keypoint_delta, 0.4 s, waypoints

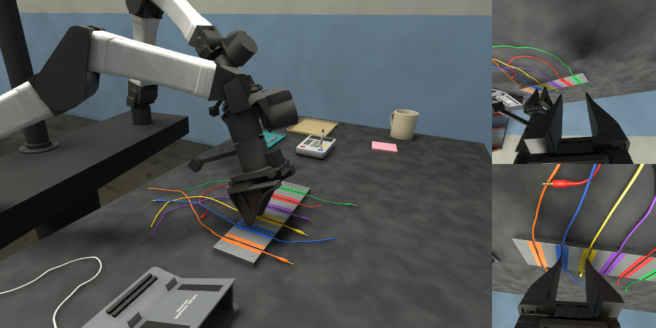R 22 334 518, 34 91 -24, 47 6 88, 43. L 10 248 751, 47 72 -52, 74 0 67, 43. Camera 361, 1 40 92, 100 -2 0

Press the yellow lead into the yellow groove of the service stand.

R501502499502500503501498503 L497499504
